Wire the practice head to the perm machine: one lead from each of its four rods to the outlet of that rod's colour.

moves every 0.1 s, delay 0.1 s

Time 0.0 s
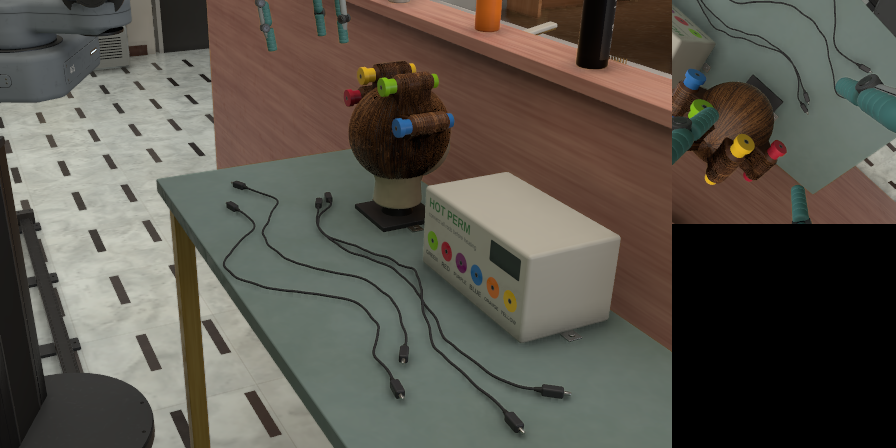C525 R489586613514599493405511470128e425493614

hold
B501499497
B503495489
B505489478
B508483467
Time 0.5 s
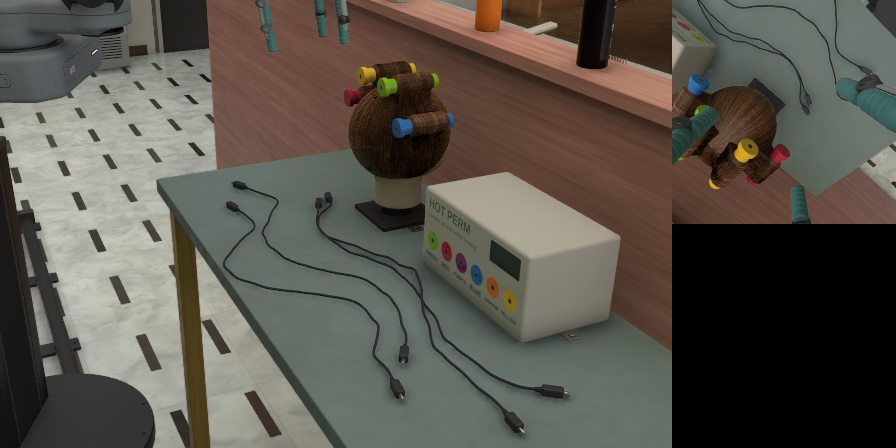C525 R490586607514599492404511473128e425493609

B511478457
B515474447
B518470439
B521467433
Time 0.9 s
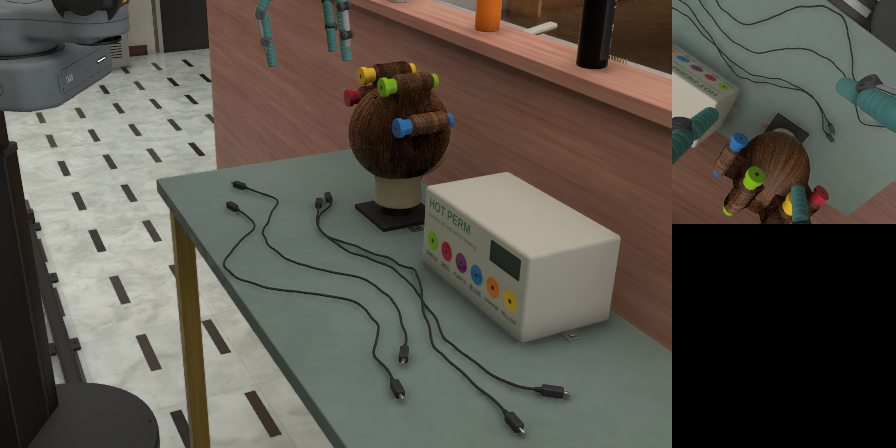C525 R492586573512599490401511488128e428493586

B525466428
B529465424
B531466422
B533468422
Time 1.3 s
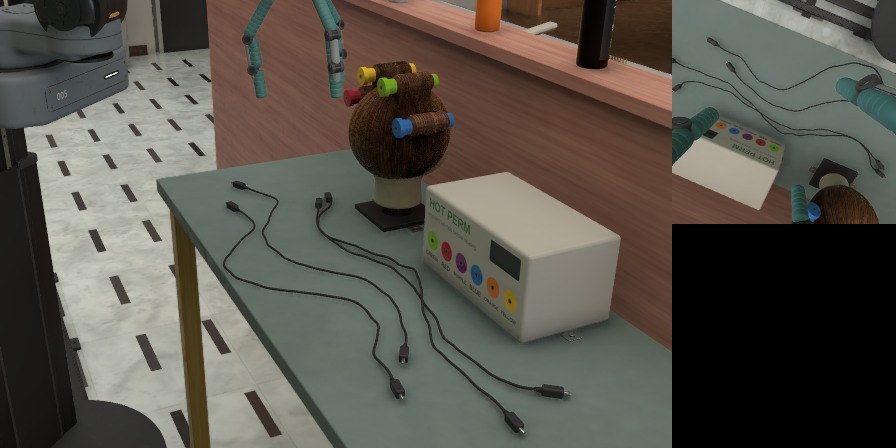C525 R489586524510599488401511510128e430493551

B535471422
B535473424
B534477430
B532481437
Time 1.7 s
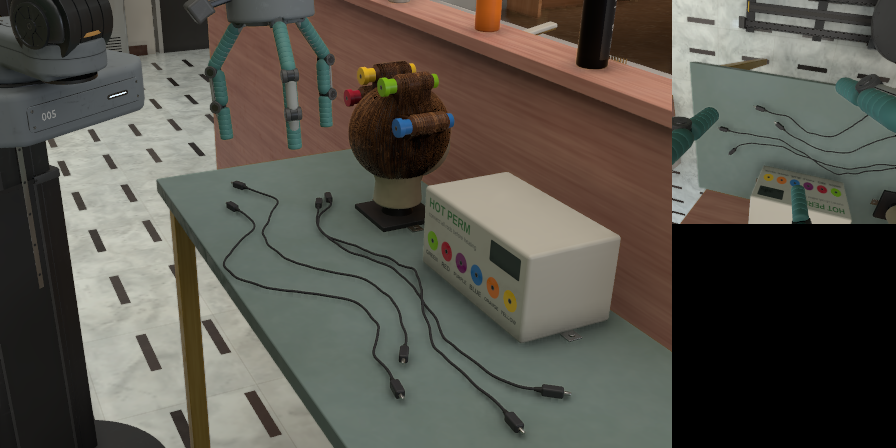C525 R479586479507599486406511533128e428493519

B528485443
B525489451
B520492461
B515494471
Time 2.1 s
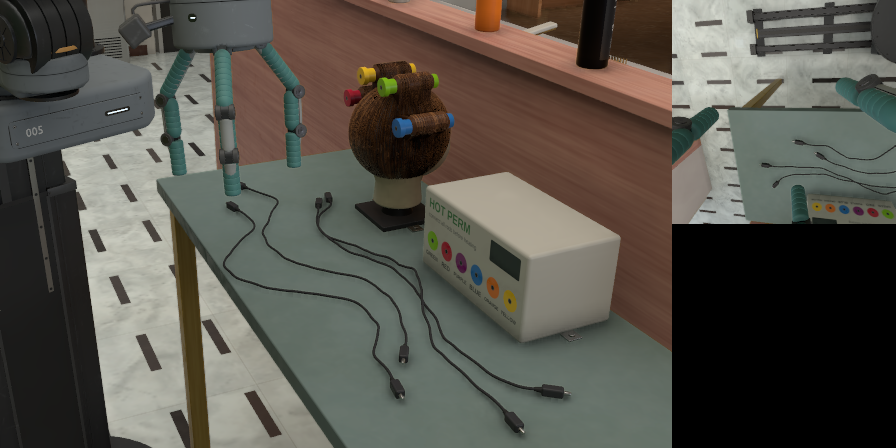C525 R469586452505599485412511546128e424493499

B509497482
B504499493
hold
hold
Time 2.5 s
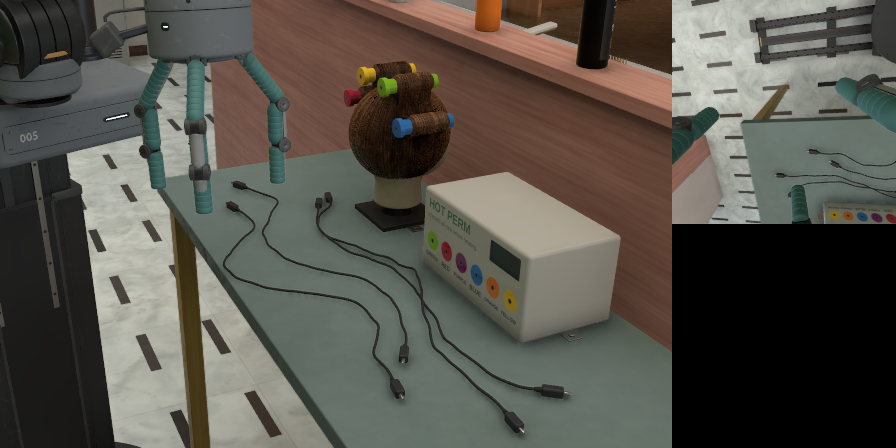C525 R467586447504599485414511549128e423493495

hold
hold
hold
hold
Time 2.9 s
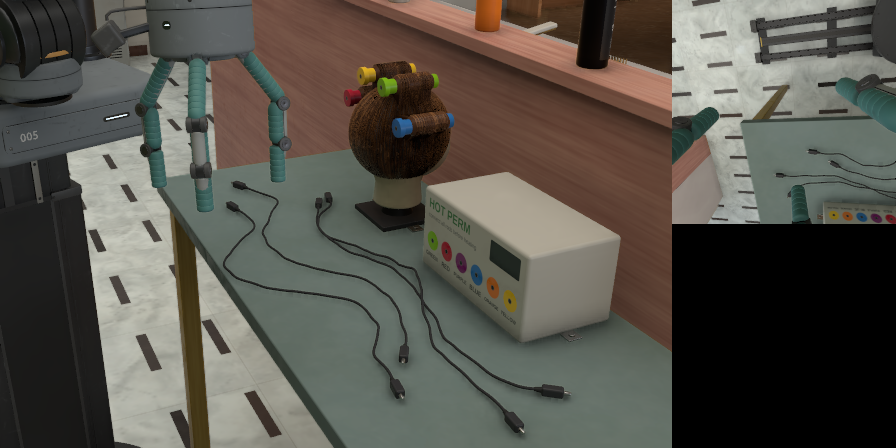C525 R467586447504599485414511549128e423493495

hold
R502500500500501499500
R506501502501503498500
R511503504502505497500
R517505506502507495500
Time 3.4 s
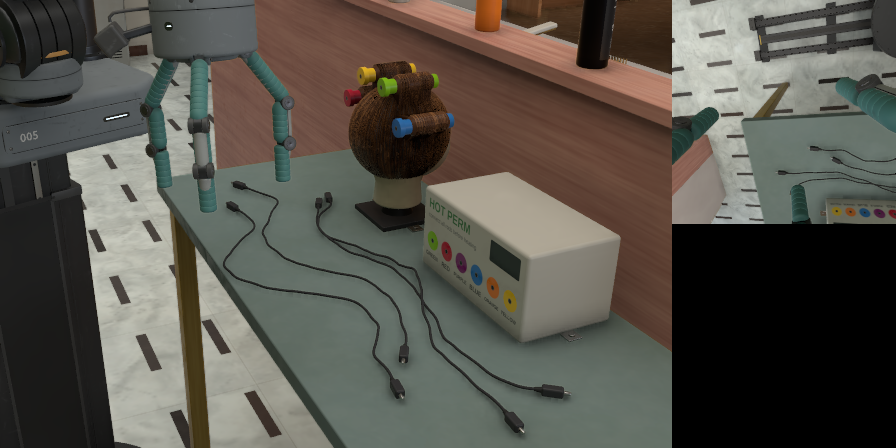C525 R469587448506599486416513553128e424493495

R524505508503511492500
R530506511504514491500
R535506513506517489500
R539507515507520488500e510504497
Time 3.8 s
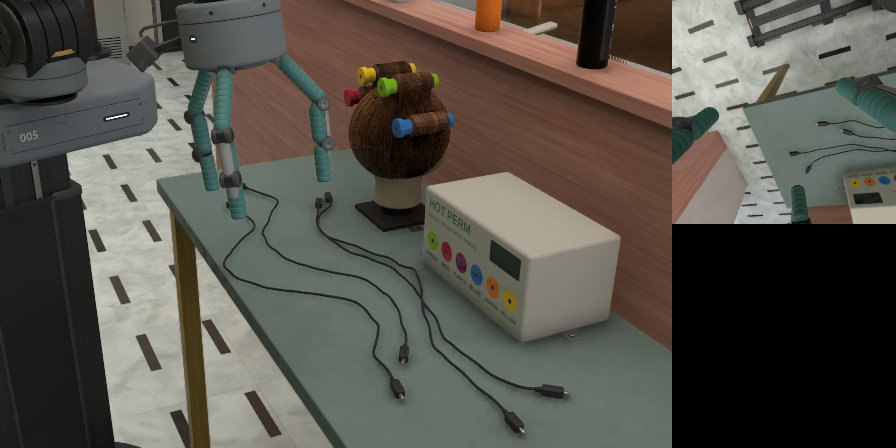C525 R481589452516598490431519570128e429494495

R543506516508523487500e511505497
R546506517510526486500
R550506518513528485500
R551505518514531485500
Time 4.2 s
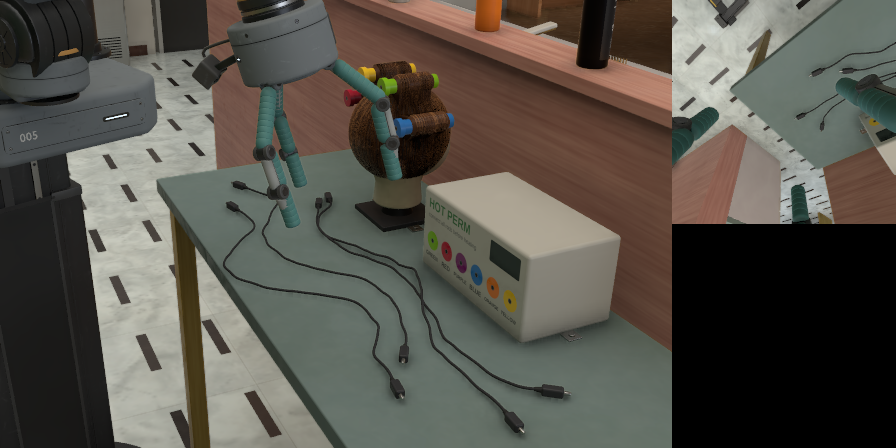C525 R501592459532595495466517593128e435497494

R552504517516534485500e517508500
R551504517518536485500e517509499
R549504515520538485500e518509501
R548505513521540486500e520510503
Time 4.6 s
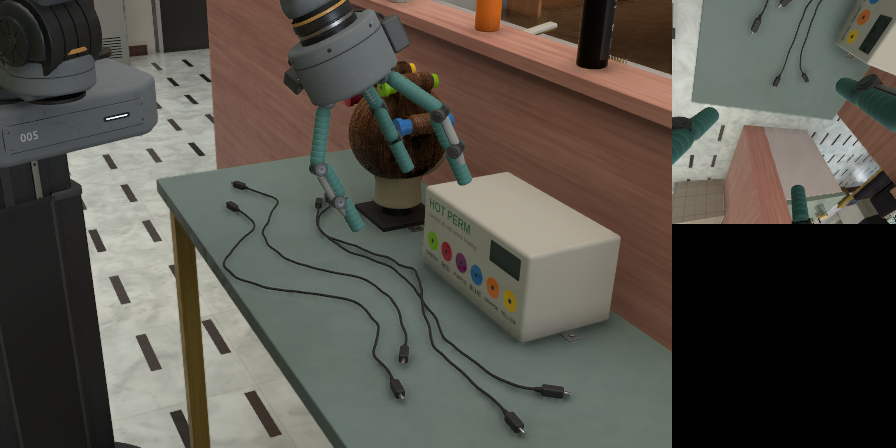C525 R526595466551586496528488595128e444500495

R546506511523541487500
R542507509524542487500
R537510505525543488500
R532512504525544489500e521514506
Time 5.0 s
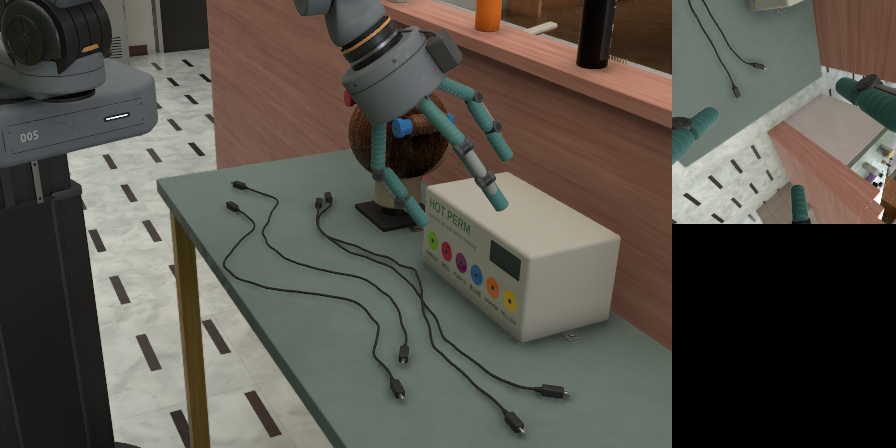C525 R541598469560579491568455558128e454506497

R528514501523544489500
R526516500521544489500
R523519500517543489500
R521520500512541489500
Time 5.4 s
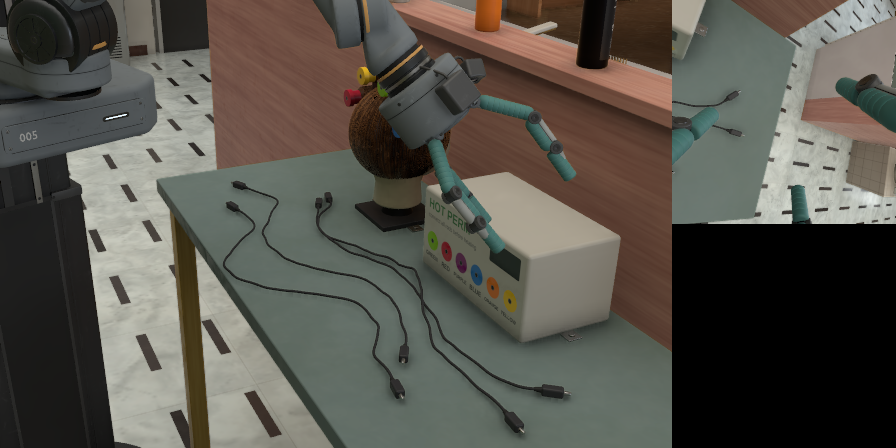C525 R554607469561574472573433483128e465512502

R514519500506538490500
R507516502501533492500
R501515506499528493500
R496514507497526494500
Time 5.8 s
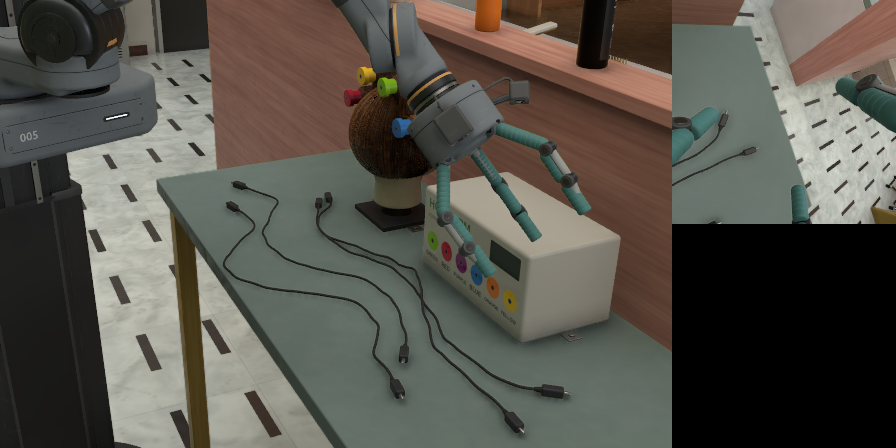C525 R556614470550568447548427451128e476521513

R491512507496523494500
R488510509495521495500
R487507510495517496500
R487505511494514498500
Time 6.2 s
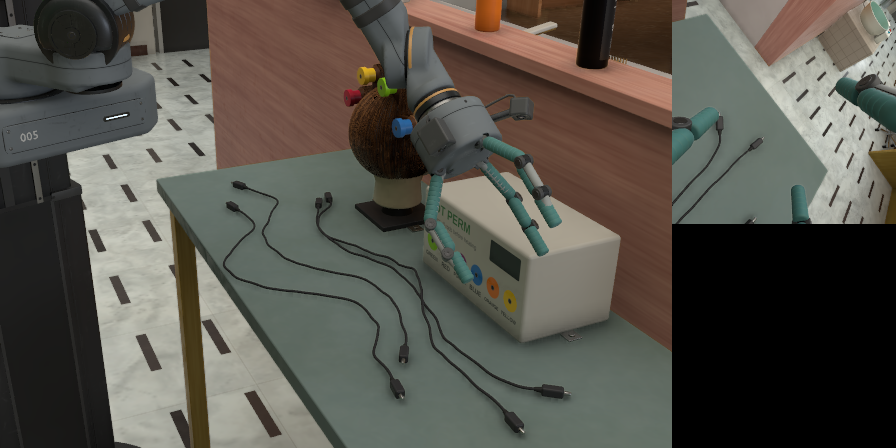C525 R551618474537561430527421445128e483528525

R488503509494511498500
R491502509495509499500
R492501507496507500500
R494500506497505500500
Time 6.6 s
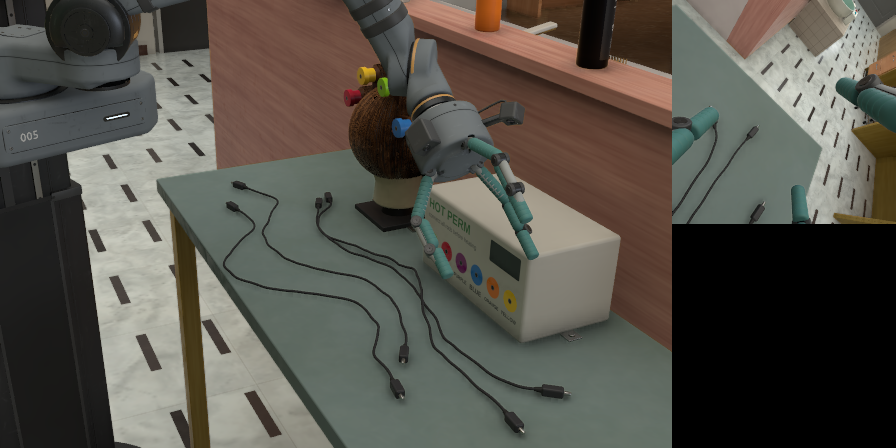C525 R547619477530556423520417447128e487533533

R496500503498503499500
R498500501
R499500500499500500500
hold
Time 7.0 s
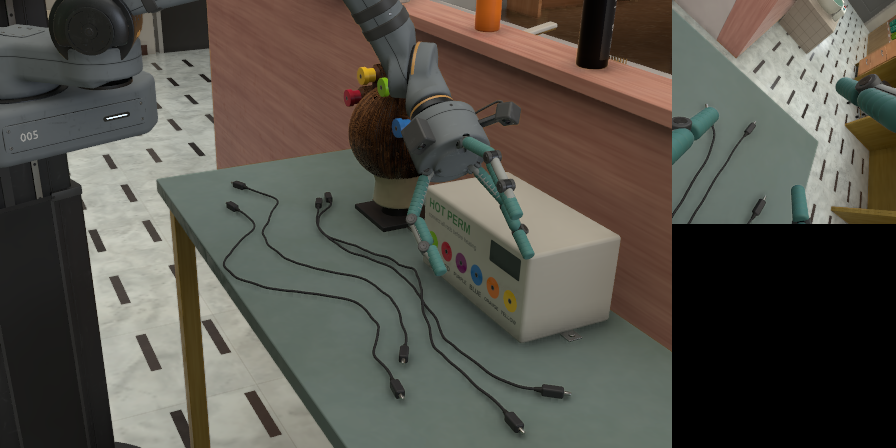C525 R546619478528554421518416449128e488534535

hold
hold
R500505499500500500460
R500510499500500500460
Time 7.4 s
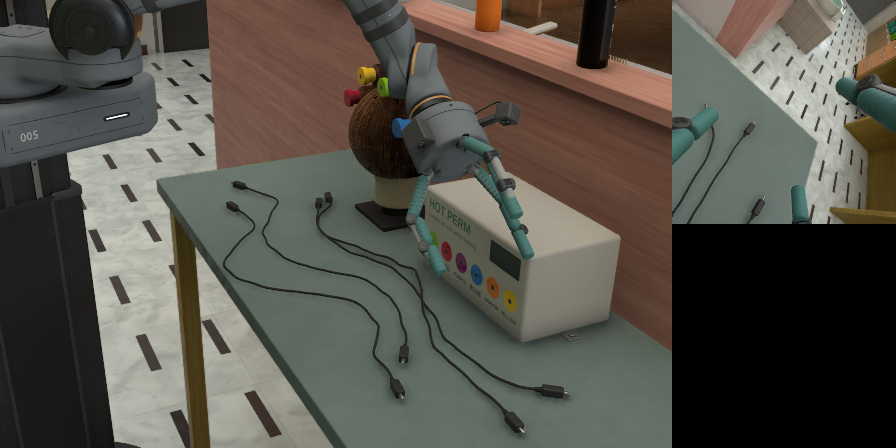C525 R546619478528554421518416449128e488534535

R501519498500500500460
R502527498500500500460
R501533498500500501460
R501536499500500500460
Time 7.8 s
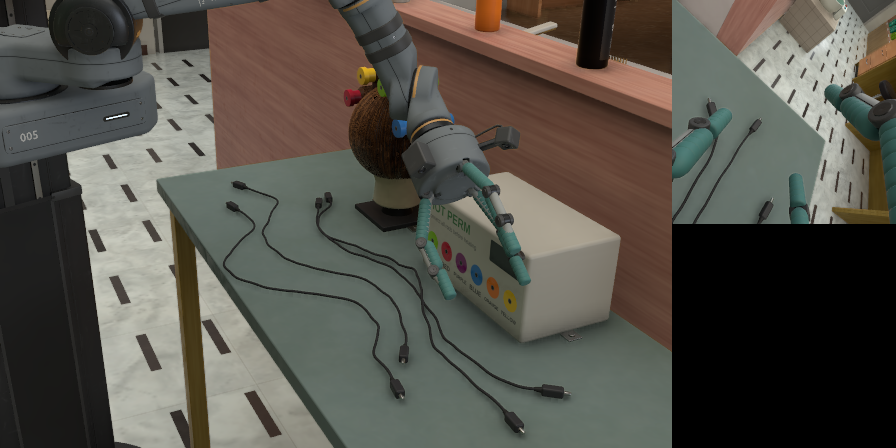C525 R547630477527554421518416449098e491543535

R501538498501500500460
R502539497501499500460
R502536494500499500460
R502531492500499500460
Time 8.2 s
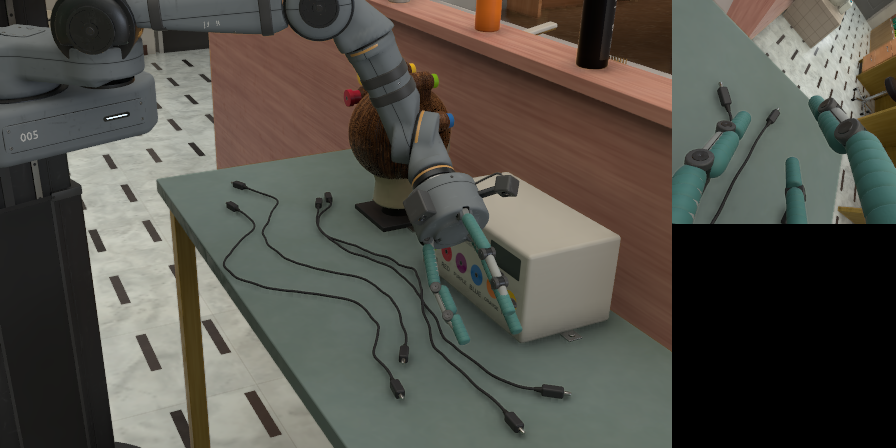C525 R547648475527554421518416449057e493559534

R502521494500499500466
R502513496
R502506499
hold
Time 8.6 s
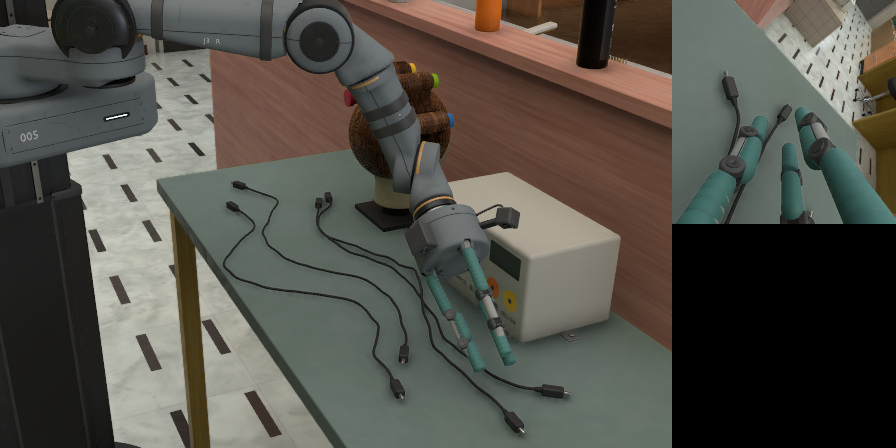C525 R548653474527554421519416449027e493566533

R500500500
hold
R500500499
R501503495
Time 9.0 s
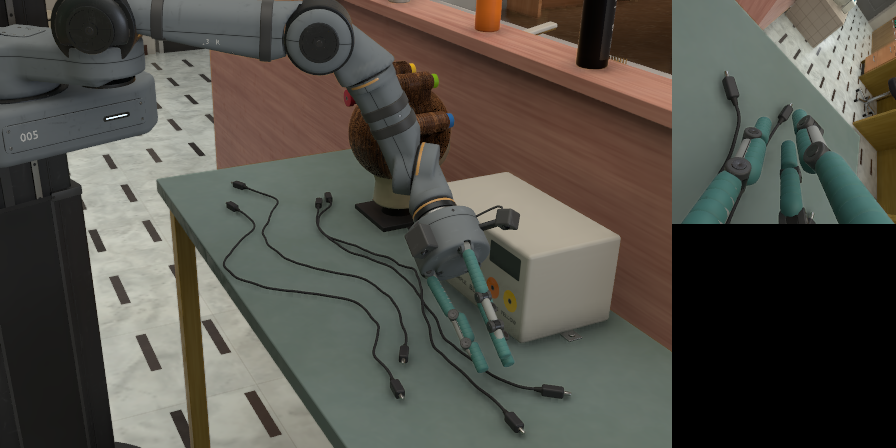C525 R548653474528554421519416449028e493565533

R501507489
R502512480501501499500
R503515475
R503515476
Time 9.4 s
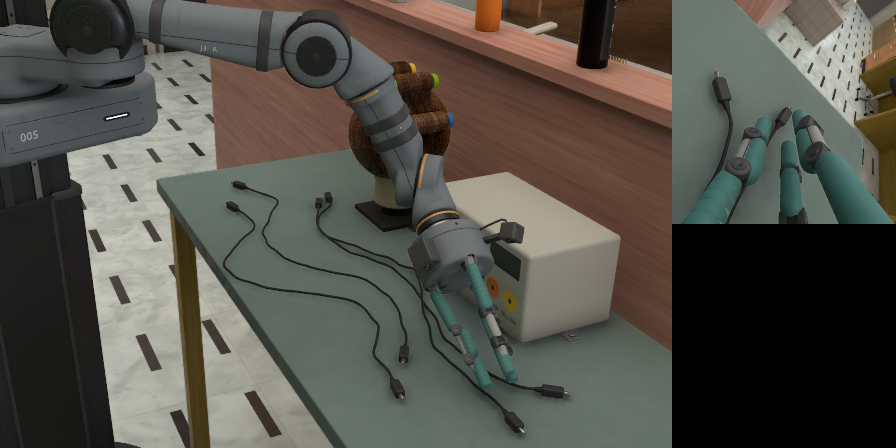C525 R549658466527555421518416448028e492571527

R504513480
R504509487
R503506493500500500472
R502504497
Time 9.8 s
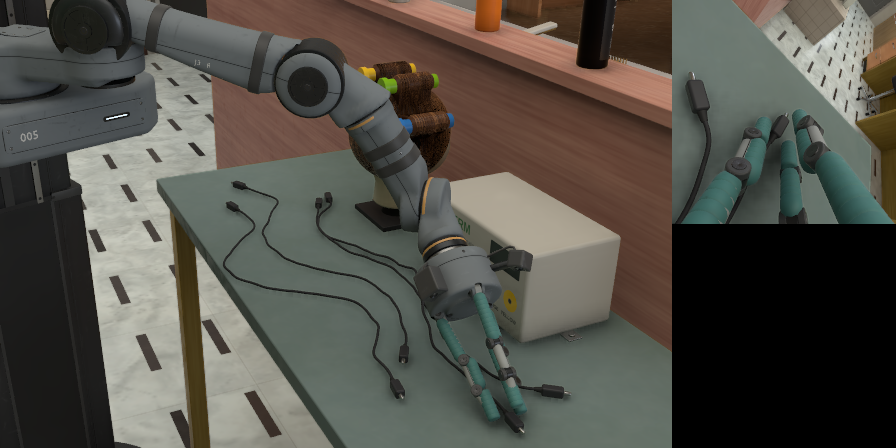C525 R550662460527555421518416448024e491578524

R501504498
hold
hold
hold
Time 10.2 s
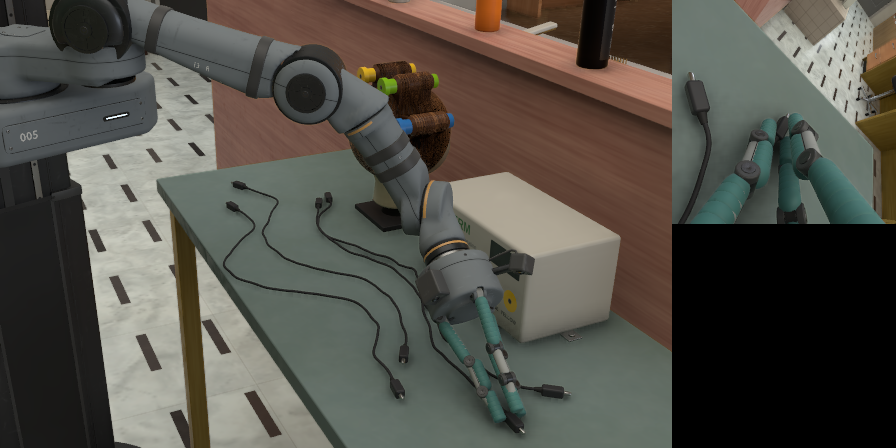C525 R550663459527555421518416448016e490580524

hold
hold
hold
R499496501500498500500
R499489503500495500500
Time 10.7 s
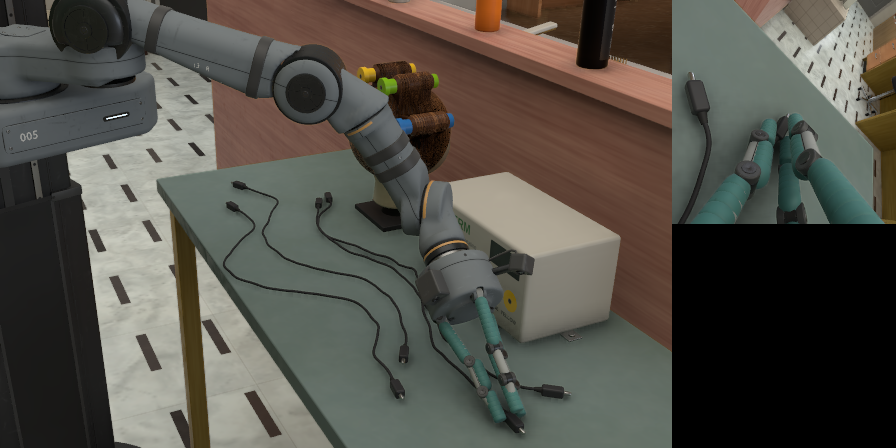C525 R550662460528555421518416449015e491578523

R496480509500491500500
R493475516500488500500
R490476523500485500500
R488480528500483500500
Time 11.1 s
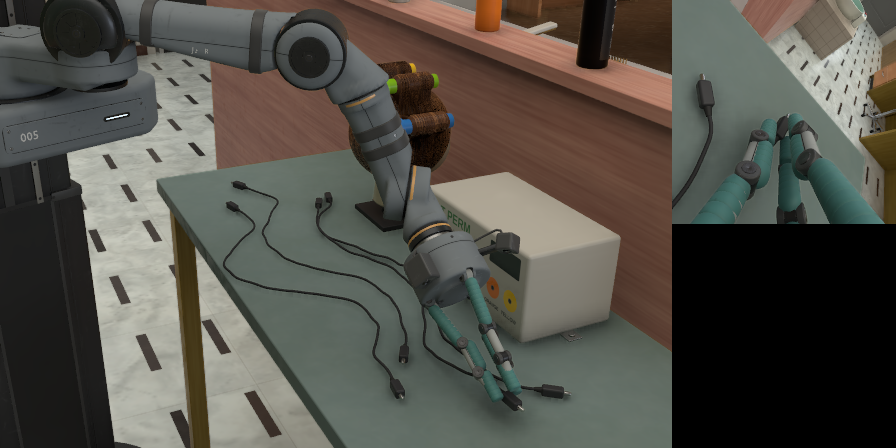C525 R548654465540554426525416452015e490560522

R486485531500482500500
R485488533500482500500e482478503
R486490534500482500500e479483503
R485492535500482501500e482486505
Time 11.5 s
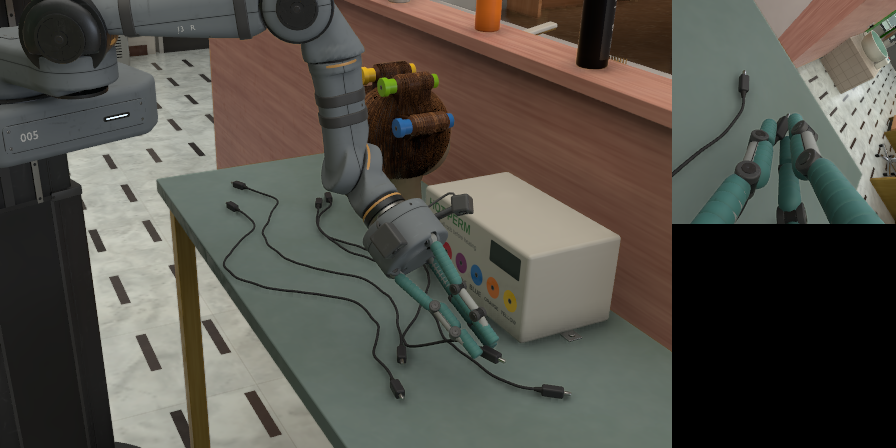C525 R542648478558554439537416460015e483550523

R486494536500482500500e486488506
R486496537500482500500
R486497537500482500500
R486498537500481500500
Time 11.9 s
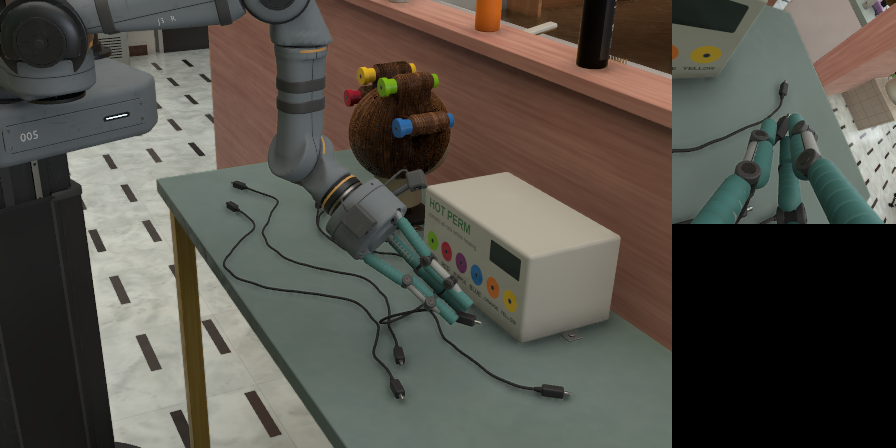C525 R536645494572554457546416472015e477546526

R487499536500481500500
R487499537500481500500
R487500538500482500500
R487501538500482500500
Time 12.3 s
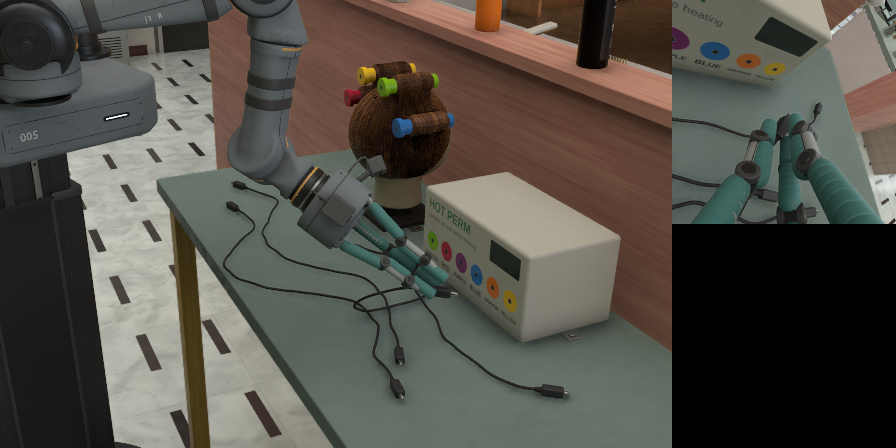C525 R529644512582554481553416487015e473546528

R488502537500482500500
R489502537500481500500
R489503538500481500500
R490504538501481500500
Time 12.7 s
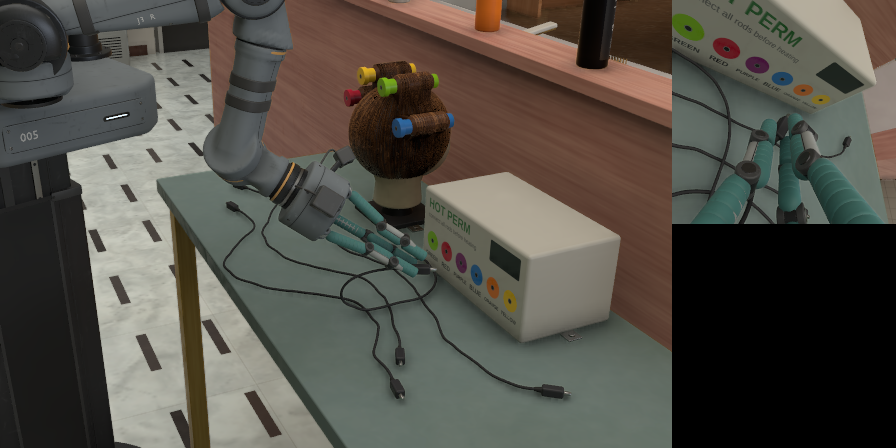C525 R524645528584554503554416502015e471547529

R492505538501482500500e504507499
R494506536500482500500e508507499
R499507535500483500500
R503508532500485500500
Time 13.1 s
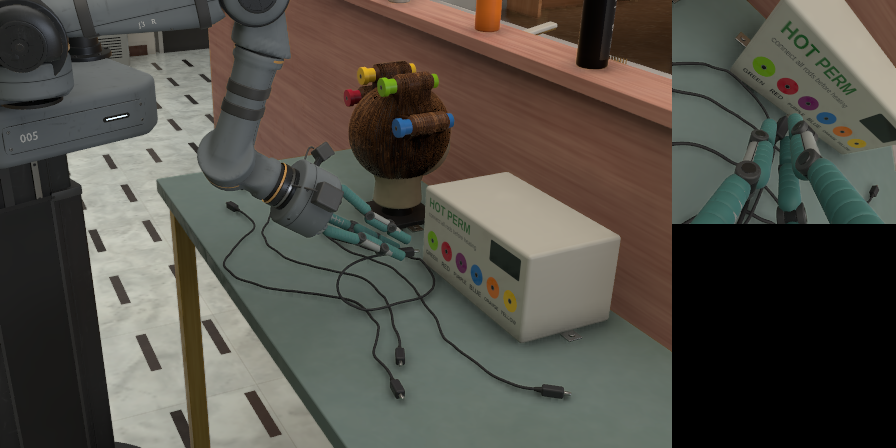C525 R522648545580554525552416516015e473550529

R505507524500490500500
R506505515500494500500
R504503507500497500500
hold
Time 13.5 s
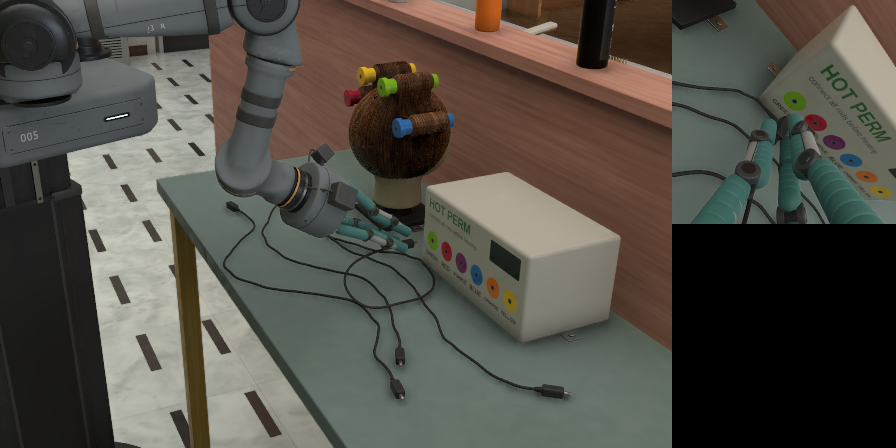C525 R525650552577554534550416522015e475552529

hold
hold
hold
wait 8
R503500501
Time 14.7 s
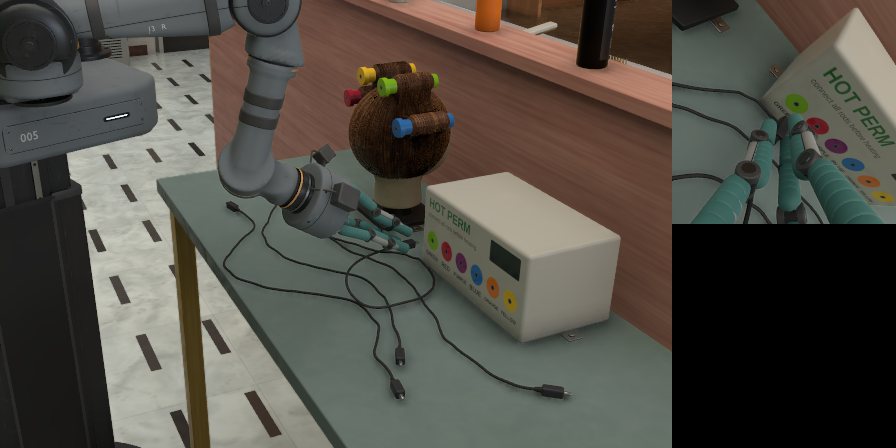C525 R525650552577554534550416522015e475552529

R507500502500499499500
R511500504501499499500
R512500505501499499500
R511499505
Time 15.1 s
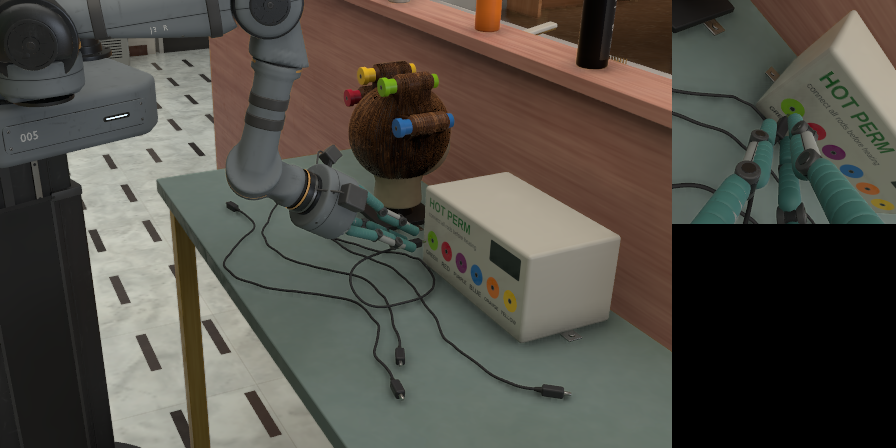C525 R529650553577553535548415521015e476553529

R510499505500500499500
R510498506500500498500
R512497508501499497500
R513495509
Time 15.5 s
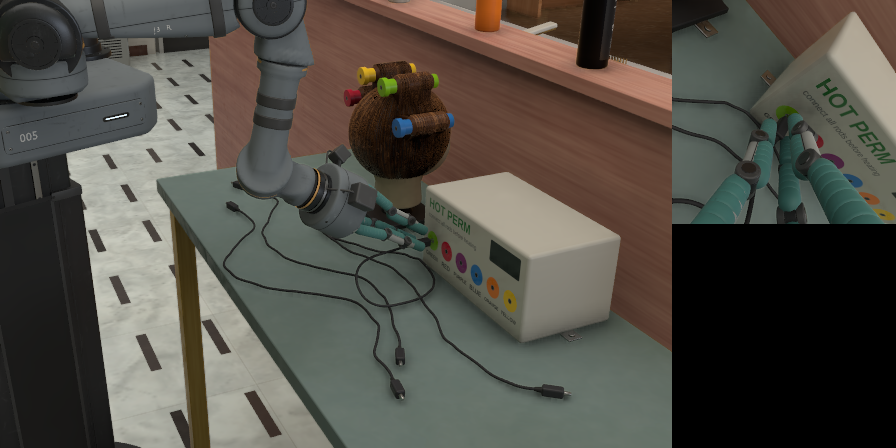C525 R532651555578552535548415522016e477553530

R510495508501499497500
hold
hold
R510495507
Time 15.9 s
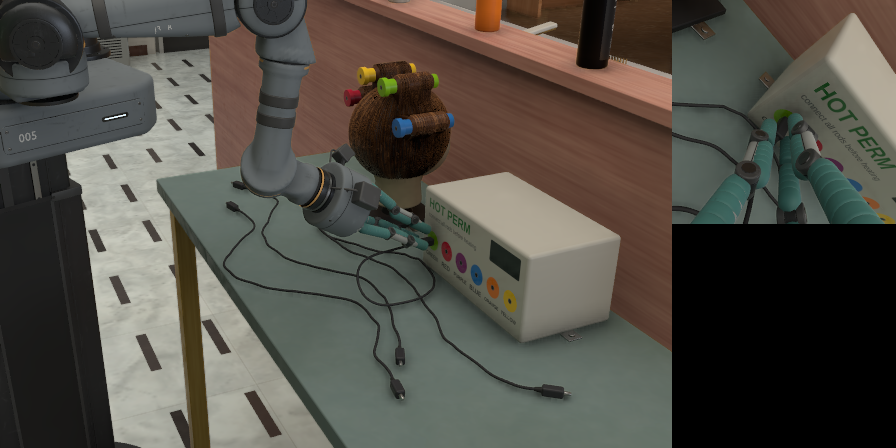C525 R532650555577553534548415522016e477553530

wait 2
R506496505501499497500
R502498502501499499500
R500499500
R498499500500500499500
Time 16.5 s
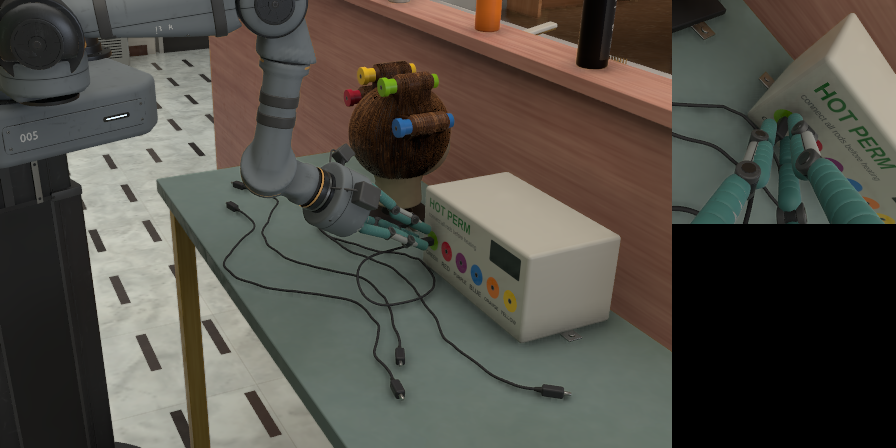C525 R532650555577553535548415522015e477553530

hold
hold
hold
hold
